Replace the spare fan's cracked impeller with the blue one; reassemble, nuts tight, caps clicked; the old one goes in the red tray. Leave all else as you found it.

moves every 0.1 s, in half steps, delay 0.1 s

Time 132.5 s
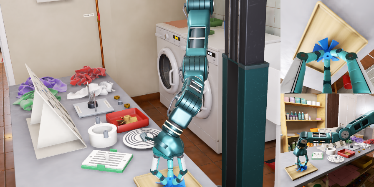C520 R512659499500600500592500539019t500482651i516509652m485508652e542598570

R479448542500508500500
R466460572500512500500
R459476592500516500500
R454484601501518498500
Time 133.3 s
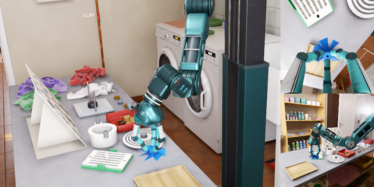C520 R496647532500600499598500519019t500482651i516509652m485508652e536618592

R453484602503520500500
R451484601503520500500
R453486599500518500500
R453486599500518500500
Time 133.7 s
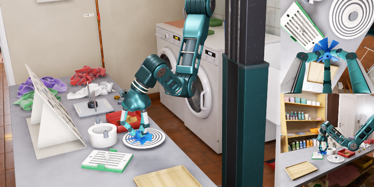C520 R486643555500600500600500505019t500482651i516509652m485508652e532623603

R453484599503518500500
R453484599503518500500
R453484599502518501500m515492492
R454486601502518501500
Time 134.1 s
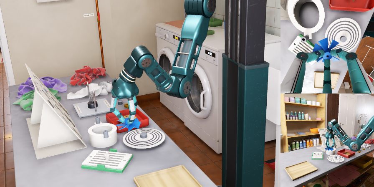C520 R476640577500600499600500491019t500482651i516509652m485508652e528626612

R453484599503518500500
R454484598501518498500
R453484599500518500500
R453484599502518501500
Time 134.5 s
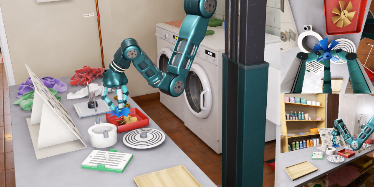C520 R466637599501600500597499477019t500482651i516509652m485508652e522626620

R453484599502520501500
R455484599502518501500i484490491m515493492
R454484601502518501500i484490491m515493492
R453484599500518500500i484490491m515493492
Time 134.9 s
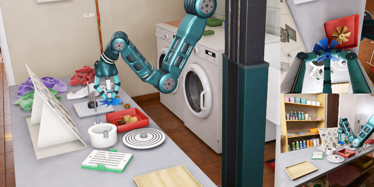C520 R456633621500600500593500464019t500482651i516509652m485508652e514624629

R453484599500518500500i484490491m515493492
R454486598502518501500i484490491m515493492
R455488599503518500500i484490491m515493492
R455492599502518501500i484490491m515493492
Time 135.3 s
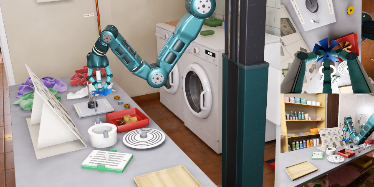C520 R446630643500600500587499451019t500482651i516509652m485508652e506619638

R454496601502520501500i484490491m515493492
R453498599502520501500i484490491m515493492
R454500595502518501500i484490491m515493492
R463506579502514501500i484490491m515493492
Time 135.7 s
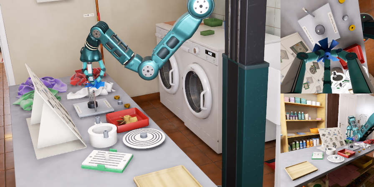C520 R436629665501600500579499439019t500482651i516509652m485508652e499613649

R474514557502510501500i484490491m515493492
R486536531i484490491m515493492
R496556507i484490491m515493492
R501550498i484490491m515493492
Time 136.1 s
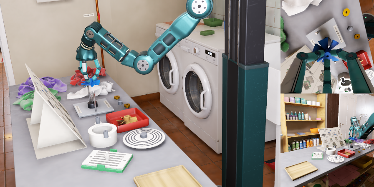C520 R431635675501600500576499435019t500482651i516509652m485508652e500613652

R500532497i484490491m515493492
R500516500i484490491m515493492
R500510500i484490491m515493492
Ri484490491m515494492
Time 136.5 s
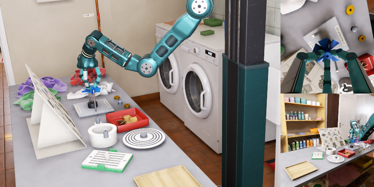C520 R431641675500600500576500435019t500482651i516509652m485508652e502615652

R500504500i484490491m515494492
Ri484490491m515494492
Ri484490491m516494492
Ri484490491m516494492
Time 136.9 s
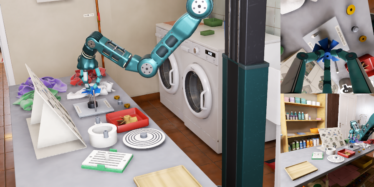C520 R431642675500600501576500435019t500482651i516509652m485508652e502615652

Ri484490491m516494492
Ri484490491m515494492
Ri484490491m516494492
Ri484490491m516494492
Ri484490491m516494492
Ri484490491m516494492
Rt501511495i484490491m516494492
Rt501511495i484490491m516494492
Rt501511495i484490491m516494492
Rt501511495i484490491m516494492
Rt501511495i484490491m516494492
Rt501511495i484490491m516494492
Rt501511495i484490491m516494492
R500502500t501511495i484490491m516494492
R500504500t501511495i484490491m516494492
R500508500t501511495i484490491m516494493
R498510499t501511495i484490491m515494493
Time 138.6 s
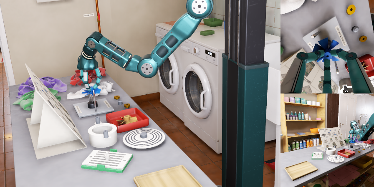C520 R431643675500600501576500435019t500482651i516509652m485509652e502615652

R501510498t501511495i484490491m516494492
R501510498t501511495i484490491m516494492
R500510500t501511495i484490491m516494492
R500510500t501511495i484490491m516494492
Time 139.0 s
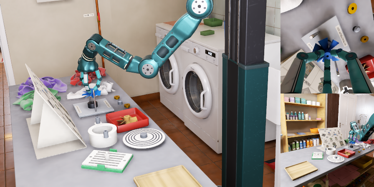C520 R431646675500600501576500435019t500482651i516509652m485509652e503616651

R500510500t501511495i484490491m516494492
R500510500t501511495i484490491m516494492
R500510500t501511495i484490491m516495492
R500510500t501511495i484489491m516495492
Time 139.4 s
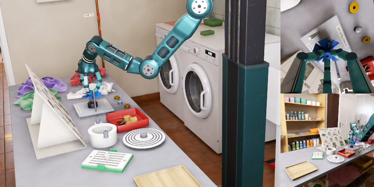C520 R431648675500600501576500435019t500482651i516509652m485509652e503616651

R500510500t501511495i484489491m516495492
R500510500t501511495i484489491m516495492
R500510500t501511495i484489491m516495492
R500510500t501511495i484489491m516495492
